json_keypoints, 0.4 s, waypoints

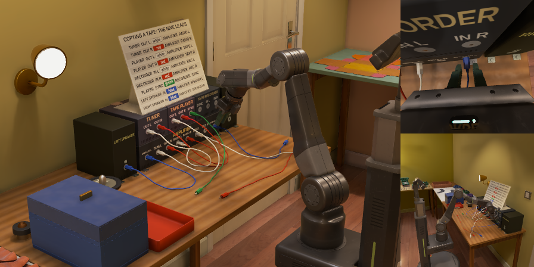R 657 -231 871, 47 -1 -88, -2 -100 0, 23. Base. Camera -775 1728 1738, 58 -74 -35, -79 -62 -1
{"arm": {"points": [600.1, -230.0, 977.1, 657.4, -209.8, 871.4, 656.3, -253.1, 871.5]}, "base": [0.0, 0.0, 0.000]}

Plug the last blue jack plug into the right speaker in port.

{"arm": {"points": [482.6, -240.3, 979.6, 543.7, -249.9, 874.5, 522.2, -287.5, 874.4]}, "base": [-0.1, 0.0, 0.000]}
